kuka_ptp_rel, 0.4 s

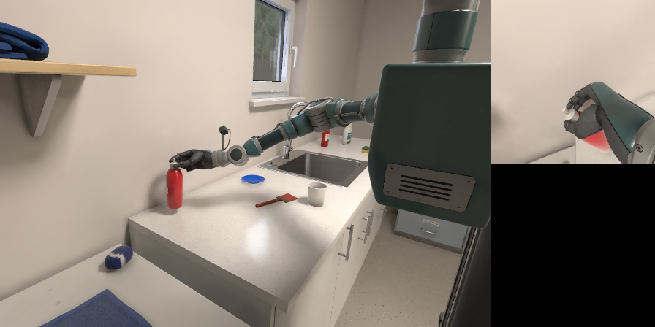R joints 80 34 -111 73 118 20 57, 749 -37 1096, 36 91 -22, 93 -37 0, 20, tips 14 25 124, 24 59 125, 6 62 125, -9 41 57, -21 40 52. Torso joints 834. Camera 40 544 1375, 55 -78 -29, -81 -58 3

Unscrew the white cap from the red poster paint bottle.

PTP_REL {A1 0.68, A2 3.96, A3 0.37, A4 10.40, A5 -11.62, A6 -2.24, A7 6.25}
GRIP(5.4)
SET_thumb({thumb_x 0.0, thumb_y 2.1, thumb_z -1.1})
SET_index({index_x -0.8, index_y -1.0, index_z 0.0})
SET_middle({middle_x 0.4, middle_y -1.0, middle_z -1.0})
SET_ring({ring_x -0.9, ring_y 0.7, ring_z -0.6})
SET_torso({t1 1.1})
